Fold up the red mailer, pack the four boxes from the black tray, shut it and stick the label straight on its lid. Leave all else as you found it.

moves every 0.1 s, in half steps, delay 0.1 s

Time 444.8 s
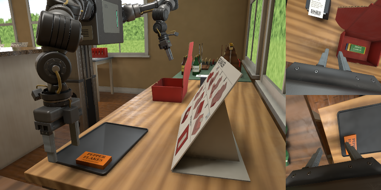C515 R448571371500600500536500593074e437483428 L547539601532594489468500405030e552443653

hold
hold
R476504512
R453502520
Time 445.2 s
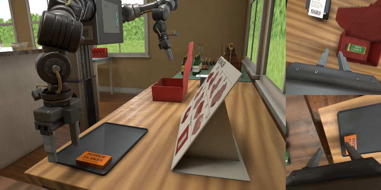C515 R448571371500600500536500593074e438483429 L546538601532594489468500405030e552443653

R434492518e362462490
R433492522
R439496525
R464498516
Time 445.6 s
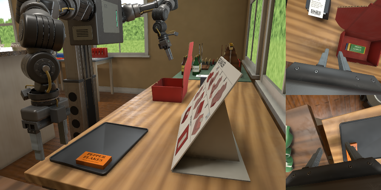C515 R436571376500600500536500593074e411476426 L546538601533594489468500405030e552443653

hold
hold
hold
hold
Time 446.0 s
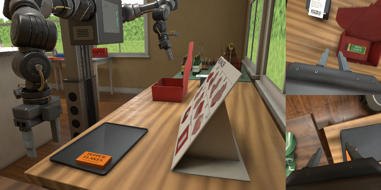C515 R433571377500600500536500593074e408475427 L546539601532594489468500405030e552443653

hold
R500498502
R498496502
hold
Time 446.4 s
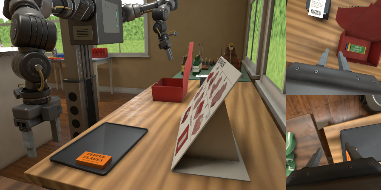C515 R433571377500600500536500593074e408475427 L546538601532594489468500405030e552443653

hold
hold
R527500489
R551500479
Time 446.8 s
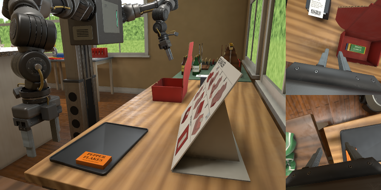C515 R433571376500600500536500593074e410475426 L546538601533594489468500405030e552443653

R565502476
R555502478
R534500488
hold
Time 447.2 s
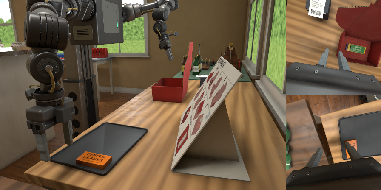C515 R445571372500600500536500593074e427481427 L547539601532594489468500405030e552443653

hold
hold
R500500500
R485502507
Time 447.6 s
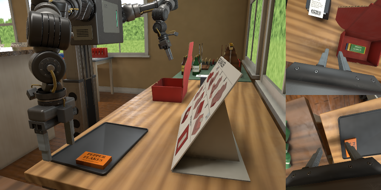C515 R444571373500600500536500593074e427481427 L546538601533594489468500405030e552443653

R456502516
R433498524
R430496527
R449496521
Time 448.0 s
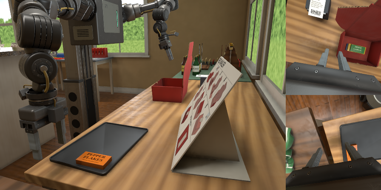C515 R434571376500600500536500593074e410476427 L546538601532594489468500405030e552443653

R478498512
hold
R502500502
hold
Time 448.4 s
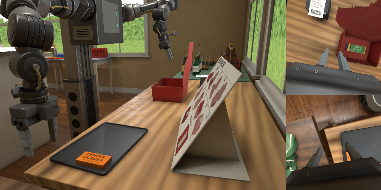C515 R431571378500600500536500593074e406474427 L547539601532594489468500405030e552443653

hold
hold
hold
R527500489
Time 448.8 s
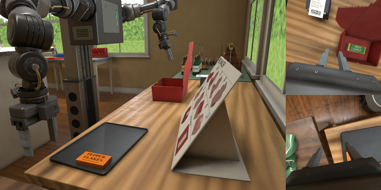C515 R431571378500600500536500593074e406474427 L546538601532594489468500405030e552443653

R551500479
R565502474
R555500480
R532500488
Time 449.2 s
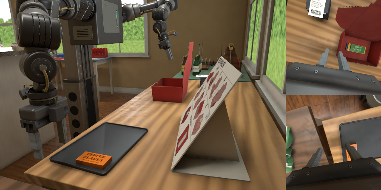C515 R441571374500600501536499593074e420480427 L546538601532594489468500405030e552443653

R511498496
hold
hold
R500500500
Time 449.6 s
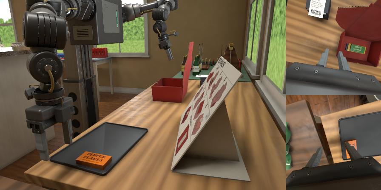C515 R442571373500600500536500593074e423481427 L546538601533594489468500405030e552443653

R487502506
R458500515
R435498524
R433496526
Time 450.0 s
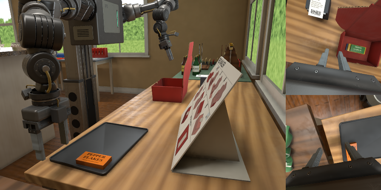C515 R436571375500600500536500593074e412478427 L547539601532594489468500405030e552443653

R451498521
R478498512
hold
hold
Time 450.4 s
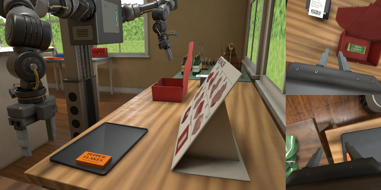C515 R429571378500600500536500593074e405473427 L546538601532594489468500405030e552443653

hold
R525500490
R551500481
R567502478
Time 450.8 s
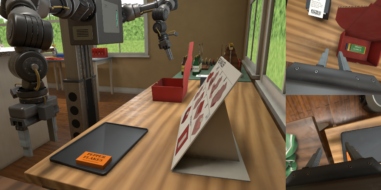C515 R434571376500600500536500593074e410477427 L546538602533594489468500405030e552443653

R558502482
R535500490
hold
hold
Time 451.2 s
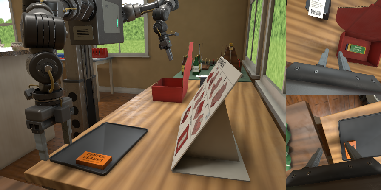C515 R442571374500600500536500593074e420481427 L547539601532594489468500405030e552443653

R498498500
hold
hold
R502500500
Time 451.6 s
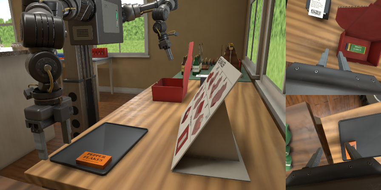C515 R441571374500600500536500593074e420481427 L546538601532594489468500405030e552443653

R502500500
hold
hold
hold
R469500509
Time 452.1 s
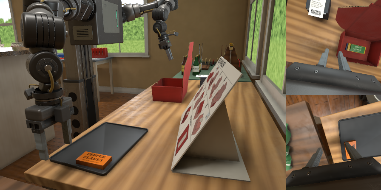C515 R442571374500600500536500593074e421481427 L546538601532594489468500405030e552443653

R441500521
R425496525
R437496525
R462496517
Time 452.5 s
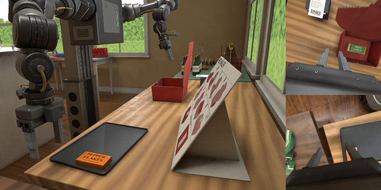C515 R431571377500600500536500593074e405474427 L546538601532594489468500405030e552443653

hold
R500500500
hold
hold
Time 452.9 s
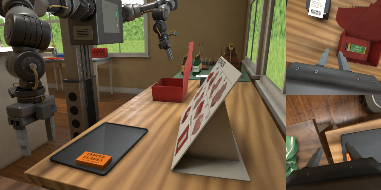C515 R428571379500600500536500593074e403473427 L547539601532594489468500405030e552443653

hold
hold
R498498502
hold
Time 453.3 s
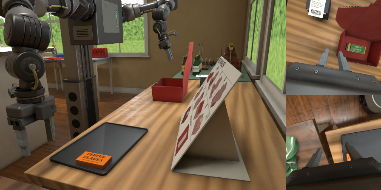C515 R428571379500600500536500593074e403473427 L546538601532594489468500405030e552443653

hold
R498500500
hold
hold
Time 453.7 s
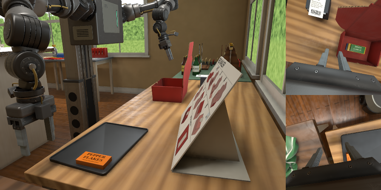C515 R428571379500600500536500593074e403472427 L546538601532594489468500405030e552443653

R529500489
R553500480
R565502476
R555502480
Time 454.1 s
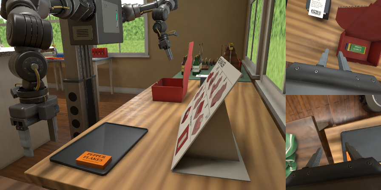C515 R434571376500600500536500593074e412479427 L546538602533594489468500405030e552443653

R534500488
hold
R500498500
hold
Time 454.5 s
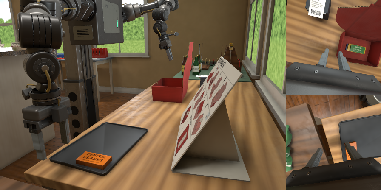C515 R440571374500600500536500593074e419481427 L547539601532594489468500405030e552443653

hold
R523502490
R544504486502502500500e601512507
R552504487e628516514
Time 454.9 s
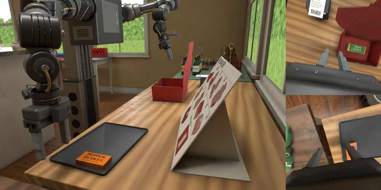C515 R441571374500600500536500593074e421482427 L546538601533594489468500405030e552443653

R547494480496500501500e598506513
R531494482e546500508
R515496491498500500500e514494502
R500500498e502498500
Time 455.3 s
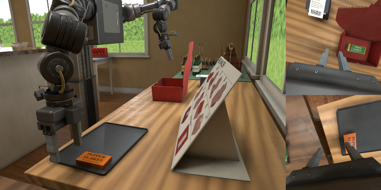C515 R451571370500600500536500593074e440483429 L547539601532594489468500405030e552443653

Re500500500
hold
R498502502
R477504510502500500500e445484487
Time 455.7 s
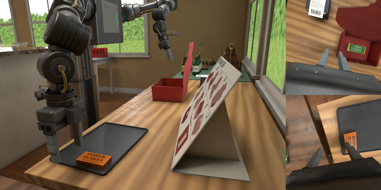C515 R450571370500600500536500593074e440483429 L546538601532594489468500405030e552443653

R452500518e393470480
R437496521500500500500e374466486
R437494521
R452496518
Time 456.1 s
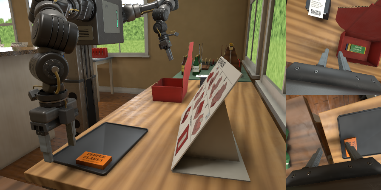C515 R442571373500600500536500593074e419477426 L546538601532594489468500405030e552443653

R478498512
hold
hold
hold
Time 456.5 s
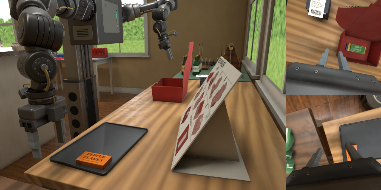C515 R437571375500600500536500593074e414476426 L547539602532594489468500405030e552443653

R533498513
R567498525
R598496536
R598496536
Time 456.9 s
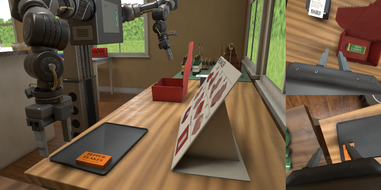C515 R445571378500600500536500593074e418476426 L546538601533594489468500405030e552443653

R587496531
R567498525
R539498515
hold
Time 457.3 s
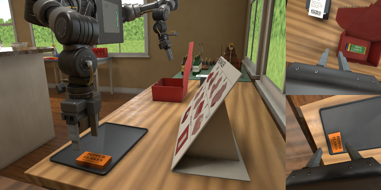C515 R461570384500600500536500593074e425478426 L546538601532594489468500405030e552443653

hold
hold
R504530501
R511558502
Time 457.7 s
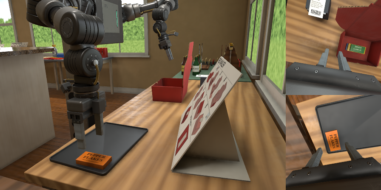C515 R462570384500600500536500593074e426479426 L546538601532594489468500405030e552443653

R509572503
R504560499
R500544500
R500524500
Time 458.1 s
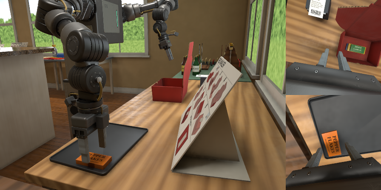C515 R463583384500600501536499593074e432486428 L547539601532594489468500405030e552443653

R498508500
R500502502
hold
R500500500500500500462
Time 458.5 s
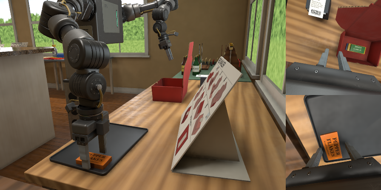C515 R463585385500600500536500593074e432487429 L546538601532594489468500405030e552443653

hold
hold
hold
hold
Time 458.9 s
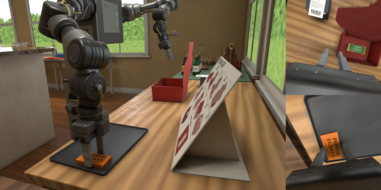C515 R463585385500600500536500593047e432487429 L546538601532594489468500405030e552443653

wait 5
R502500502
hold
hold
hold
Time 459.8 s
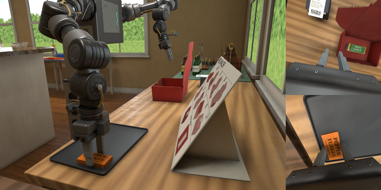C515 R463585385500600500536500593046e432487429 L546538601532594489468500405030e552443653

R506468513
R514440534
R531434570498496500500
R545452604500488500500e456464493
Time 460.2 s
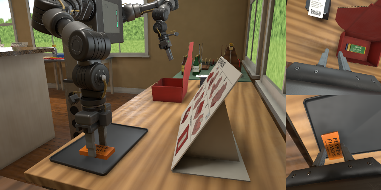C515 R466577391500600500536500593046e425481427 L546538601532594489468500405030e552443653

R554468624500476500500e479476496
R559474630502464500500
R560478632502458500500
R559478630502456500500
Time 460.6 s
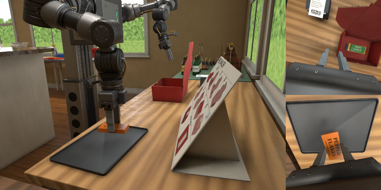C515 R478571416500600499515501599046e423478426 L546539601532594489468500405030e552443653

R558478632502456502500
R558480634502456502500e566500505
R560480632500456500500e585484508
R559478630500456500500e597470511
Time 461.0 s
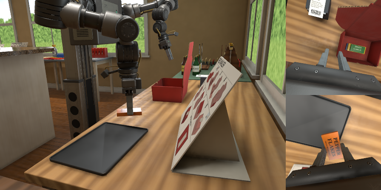C515 R489567442500600500485501599046e435478427 L546538601532594489468500405030e552443653

R560478632502458500500e613462521
R557478630502458502500e621458530
R557480630500458502500e629460542
R557480630500456500500e629464554
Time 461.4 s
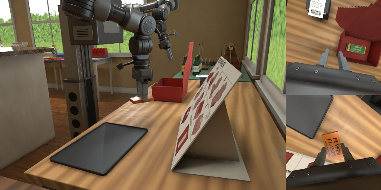C515 R501563468500600500457500590046e458470433 L546538601532594489468500405030e552443653

R557480630500456500500e625476565
R560480632502456500500e626470580
R557484630500458500500e621474588
R557484628500458500500e612478594
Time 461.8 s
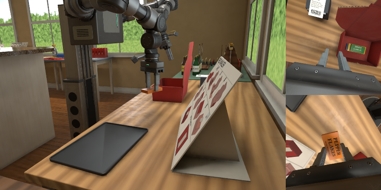C515 R512559494500600500432500574046e483464448 L546538601532594489468500405030e552443653

R557486630500458500500e601488602
R558486632502456500500
R558490632502456500500
R558490632500458500500
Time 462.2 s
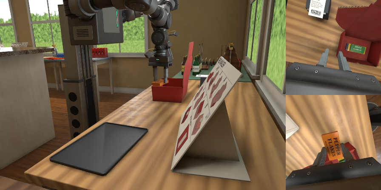C515 R523557519500600500414500550046e501463469 L546538601532594489468500405030e552443653

R560490632500464500500
R557492628500474498500e554482633
R551496619502486498500e542472623
R544498602500494498500
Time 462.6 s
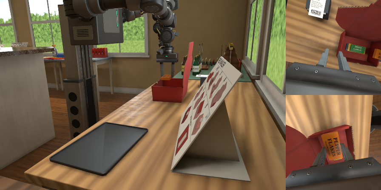C515 R535556545500600500405500533046e513460495 L547538602532594489468500405030e552443653

R534506579
R524516557
R515514530
hold
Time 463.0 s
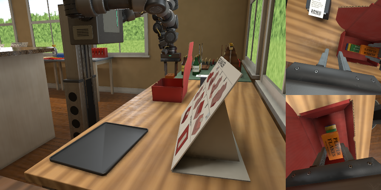C515 R540558557500600500405500532046e515461508 L546539602532594489468500405030e552443653

hold
R498500498
hold
hold
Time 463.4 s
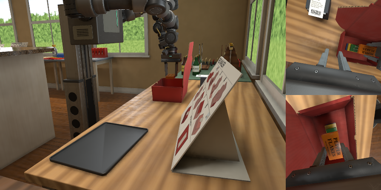C515 R540558558500600500405500532046e515462509 L546538601532594489468500405030e552443653

hold
R500500498
hold
R500500498
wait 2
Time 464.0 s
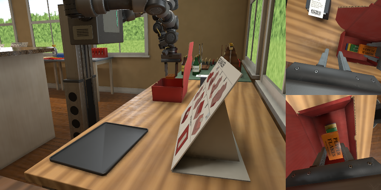C515 R540558557500600500405500532046e515462509 L546538601532594489468500405030e552443653

R500528502
R498558502
R498578502
R500574500
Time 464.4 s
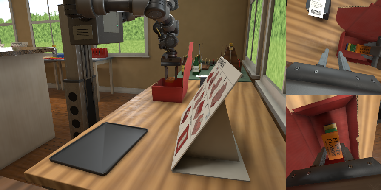C515 R540567558500600500405500532046e515469511 L546538602532594489468500405030e552443653

R500554500
R500532500502500500518
hold
R500504500500500500500
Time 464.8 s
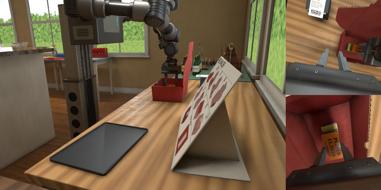C515 R541575558500600500405500532048e515475511 L546538602532594489468500405030e552443653

hold
hold
hold
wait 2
R498466500e503470495 L521490490509520503500
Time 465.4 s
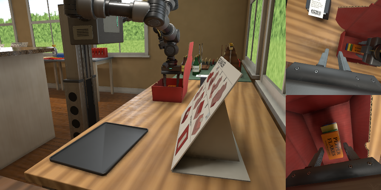C515 R541575558500600500405500532064e515475512 L546538602532594489468500405030e552443653

R498434498500498500500e504442489 L539482481517542507500
R495406493500488500500e504426477 L550476475522560510500
R485406484500472502500e498426466 L548478475523570514500
R478416477500446502500e494424467 L548478475523574516500
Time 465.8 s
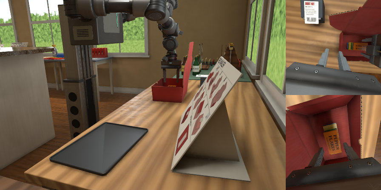C515 R540562557500600500404500527064e515463508 L554535598525597492442508419030e551441656

R475432474500424502500 L548476475521576517500
R475446474503414504500 L545478476517576515500
R477446472503410504500 L547478478515578518500
R479446471503410504500 L547478478511578518500
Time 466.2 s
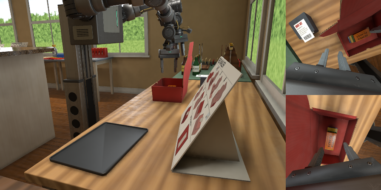C515 R535549552499600501403499477064e513450501 L563531593510599496409508459030e551438650

R480446469502410502497 L548476475509578519500e494476440
R484448466503412504507 L546476476507576519500
R486448464505412503490e477440474 L545480476505572519500
R493452461505412503500e475440474 L537502481503554516500
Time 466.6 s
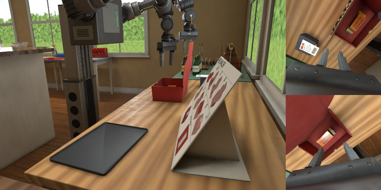C515 R531538546496600501434498425061e509438496 L573526589495600501401495511030e549434637

R502454455504410501486 L528520487499536508500
R512462455506410501500 L513522496
R520466452506410501494 L506510499
R526474451506412501500 L500502500500500500500
